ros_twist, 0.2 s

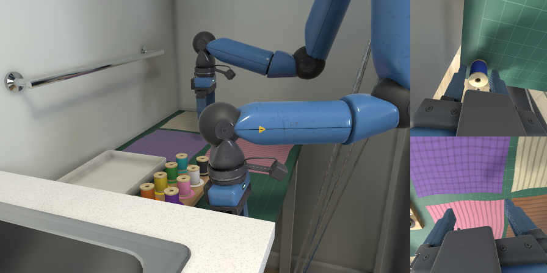R 487 -226 112, 0 0 -100, 0 -100 0, 94. L 278 313 34, -14 1 -99, -9 -100 0, 45. Base. Camera 180 846 437, 26 -90 -35, -96 -27 -3

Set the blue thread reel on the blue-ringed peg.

right_twist: {linear: {x: 0.000, y: 0.000, z: 0.000}, angular: {x: 0.00, y: 0.00, z: 0.00}}
right_gripper: {position: 0.094}
left_twist: {linear: {x: 0.000, y: 0.000, z: -0.021}, angular: {x: 0.00, y: 0.00, z: 0.00}}
left_gripper: {position: 0.045}
cmd_vel: {linear: {x: 0.000, y: 0.000}, angular: {z: 0.00}}
